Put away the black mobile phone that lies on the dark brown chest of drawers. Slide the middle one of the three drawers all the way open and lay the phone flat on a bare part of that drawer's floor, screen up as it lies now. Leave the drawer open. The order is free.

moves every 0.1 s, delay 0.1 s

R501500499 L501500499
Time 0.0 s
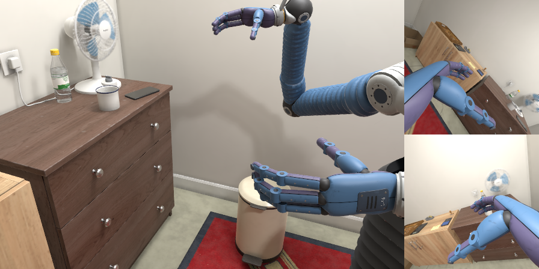C527 R524545506437536431423487563116t515473639i523611642m506611642r489611637e603636584 L537569364450509586585490551116t515527639i523389642m506389642r489389637e627674295

R498506503500502499500t500503501i500496500m500496500r500496500
R492514508500504498500t500506502i500493500m500493500r500493500
R484525515500507497500t500509502i500491500m500490500r500490500 L502501500
R478534521500509496500t500510501i500490500m500490500r500490500
R475539524500511496500t500508503i500490500m500490500r500490500
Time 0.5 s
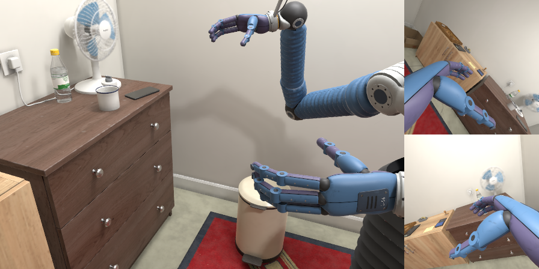C527 R517554512433539437429490569102t515483641i523600642m506600642r490600637e608642583 L537569364450509586585490551116t515527639i523389642m506389642r489389637e627674295

R474541525500512496500t500509501i500490500m500490500r500490500e521515496
R474541524500512495500t500511500i500490500m500489500r500490500
R475542523500513494500t500512499i500489500m500489500r500490500
R476543523501513494500t500503499i500495500m500495500r500495500
R477544522501513495500t500503500i500495500m500495500r500495500e513505499
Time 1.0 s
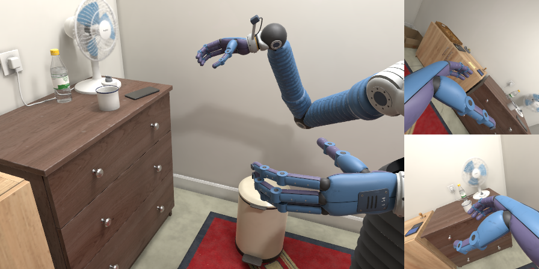C527 R502577526425546452445497583073t515496645i523584642m506584642r490585637e617649580 L537569364450509586585490551116t515527639i523389642m506389642r489389637e627674295

R478545521500514495500t500504498i500496500m500496500r500496500e511503500
R479546520500515494500t500507499e507501500
R480546519500515493500t500498499i500498500e504501501
R482547519500515494500t500504501i500495499m500497499r500499500e502499500
R483549518501516493500t500502500i500499500m500499500e499499501
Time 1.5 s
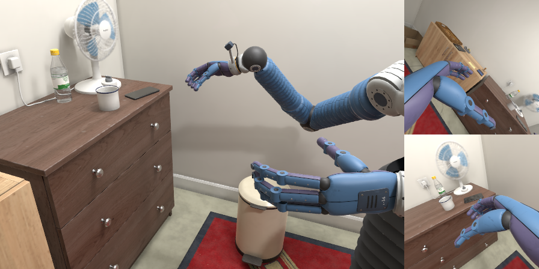C527 R490602538420554473468502595065t515499643i523578642m506579642r490581637e622651580 L537569364450509586585490551116t515527639i523389642m506389642r489389637e627674295

R484549517501516493500t500504501i500499500e495497501
R485549516500516493500t500501500i500503500m500502500e492497501
R486551516500516493500i500502500m500501500e490498500
R485550516500515493500e488498499
R485550516500514494500e487499498
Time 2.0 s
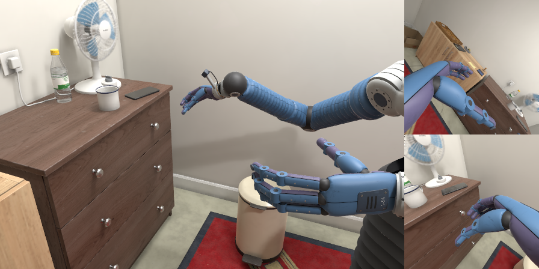C527 R481630548423564496497503600063t515503643i523580642m506580642r490581637e619651579 L537569364450509586585490551116t515527639i523389642m506389642r489389637e627674295

R485550516500513494500e486501497
R486551516500513494500e486503495
R485549517500512495500e486504493
R485549517501510496500e487506492
R485551518501509496500e487508492
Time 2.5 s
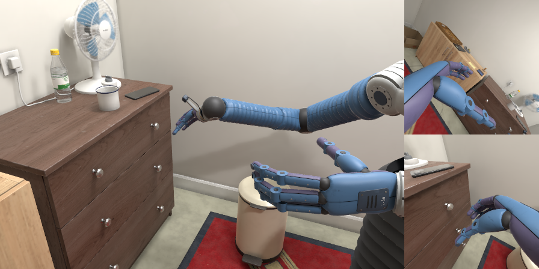C527 R473657558431571512520502598063t515503643i523580642m506580642r490581637e613653576 L537569364450509586585490551116t515527639i523389642m506389642r489389637e627674295

R485551518500508496500e487509490
R484550518500507497500e488510489
R485550519500506497500e488510488
R486551519500506497500e488511487
R485549518500505498500e486511486
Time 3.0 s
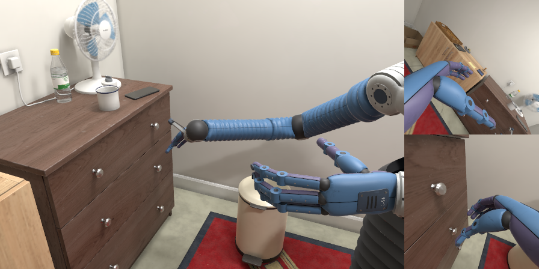C527 R465685569438575521532501595063t515503643i523580642m506580642r490581637e607659570 L537569364450509586585490551116t515527639i523389642m506389642r489389637e627674295

R487542516500504499500e487510487
R491532512500504499500e489508489
R495518506
R499507502
hold
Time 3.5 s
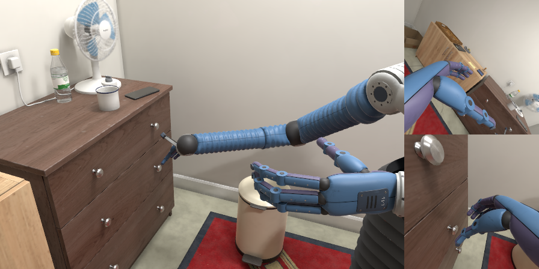C527 R460699574440576524537500593063t515503643i523580642m506580642r490581637e603662566 L537569364450509586585490551116t515527639i523389642m506389642r489389637e627674295

R501499500500500500500
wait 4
R501499500
hold
hold
R500500500
R496505502
R491512504
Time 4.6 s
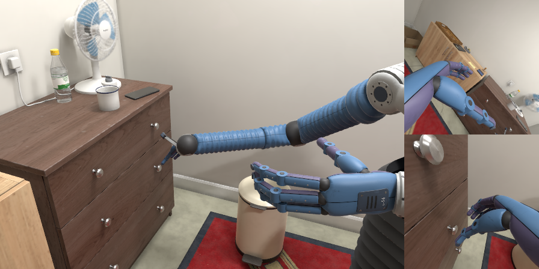C527 R460699575440576524537500593063t515503643i523580642m506580642r490581637e602662565 L537569364450509586585490551116t515527639i523389642m506389642r489389637e627674295

R485520506
R481524508t500502500i500498500m500498500r500498500e482504489
R482523508t500505500i500495500m500495500r500495500e481503489
R484519507t500508501i500492500m500492500r500492500e484503489
R488515505t499509501i500490500m500490500r500490500e487502490
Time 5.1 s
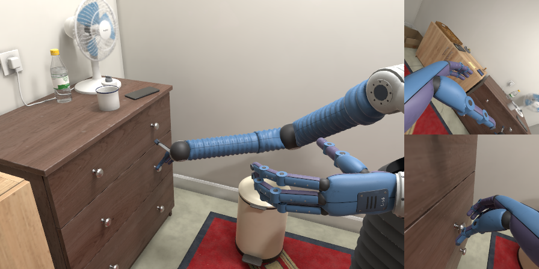C527 R451710578440577524537500593054t515507644i523576642m506576642r490577638e595664560 L537569364450509586585490551116t515527639i523389642m506389642r489389637e627674295

R492511504t499510500i500490500m500490500r500489500e490502493
R496505502t500505500i500495500m500495500r500495500
Rt500504500i500496500m500501500r500496500
R500499499t500503500i500498499m500498499r500496500
Rt500510501i499495498m500495498
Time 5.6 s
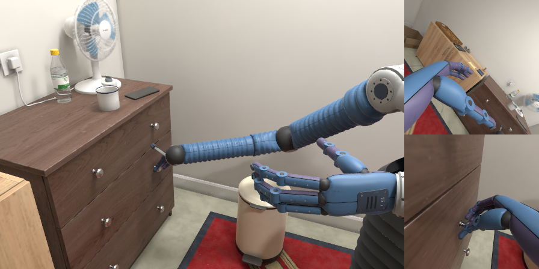C527 R448714580440577524537500593034t515518644i523565642m506570643r490565638e592665558 L537569364450509586585490551116t515527639i523389642m506389642r489389637e627674295

Rt501515501i499494498m500493498
Rt501521500i499490497m500491497
Rt501523499i499490497m500490497
Rt501523498m500488496
Rt502526498i499492497m500487496
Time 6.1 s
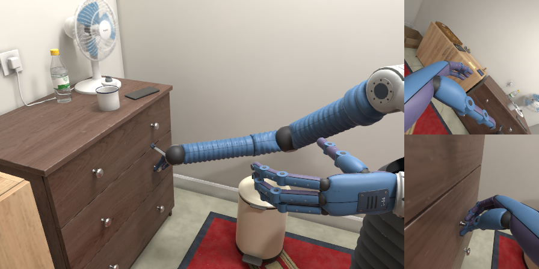C527 R448714579440576524537500593024t514525645i523558640m506570642r490562637e592665558 L537569363450509586585490551116t515527639i523389642m506389642r489389637e627674295

Rt502530497i498490496m500485495
hold
Rt503533495i498487496m500481494r500497500
R502500501r500496500
R504500500
R508500498i498491496
R517500495
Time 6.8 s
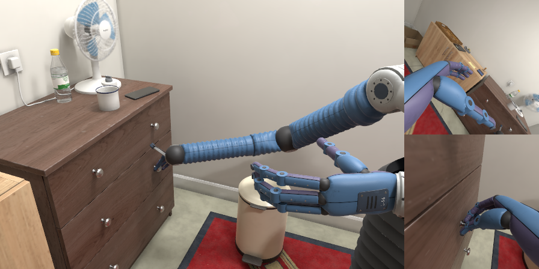C527 R448714579440576524537500593021t515527645i523555640m506570643r490558637e593665559 L537569364450509586585490551116t515527639i523389642m506389642r489389637e627674295

R528501490t502533495i498488494m499483494
R541501485e532504511 L502500499
R552501481e540504513
R558501479e545505512
R559501478e546505510
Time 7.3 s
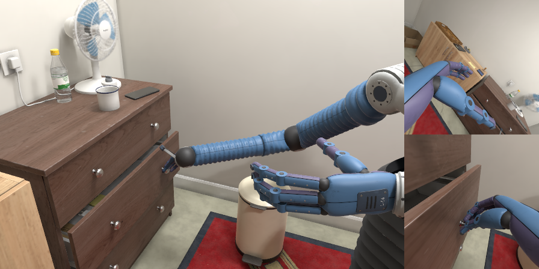C527 R463714573439576523536500593021t516528645i524556641m506571644r490558637e609667564 L537569364450509586585490551116t515527639i523389642m506389642r489389637e627674295

R559502478e545504508
R559502478e544504507
R559502478e544503505
R559502478e544503503
R558502478e545504499
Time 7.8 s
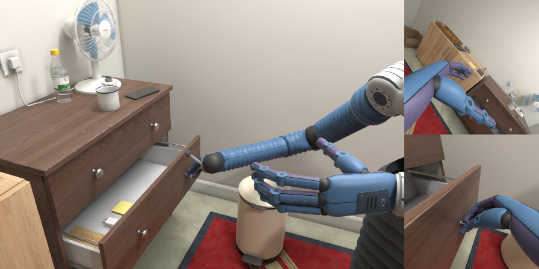C527 R491714562439576523536500593020t516528645i524556641m506571644r490558637e632668568 L537569363450509586585490551116t515527639i523389642m506389642r489389637e627674294

R559502478e551516485
R559502478e552516482
R558502478e554517477
R552502481e549516474
R542502485
